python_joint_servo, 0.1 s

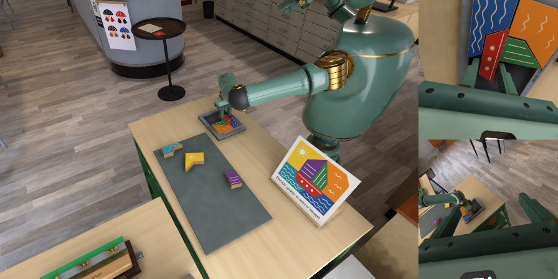R joints 88 55 -40 137 -127 91 21, 417 -129 479, 65 57 -50, 61 -79 -12, 110. L joints 75 44 -94 93 98 -86 56, 475 244 32, 1 1 -100, 37 93 2, 34. Torso joints 363. Base. Camera -84 1096 849, 44 -56 -70, -79 -61 -1
right.servo_j([1.537, 0.953, -0.703, 2.385, -2.213, 1.594, 0.366])
right.gripper.move(0.110)
left.servo_j([1.314, 0.772, -1.647, 1.628, 1.708, -1.509, 0.973])
left.gripper.move(0.034)
torso.move(0.363)
base.move(0.000, 0.000, 0.000)

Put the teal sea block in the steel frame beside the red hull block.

left.servo_j([1.347, 0.791, -1.643, 1.663, 1.745, -1.546, 0.995])
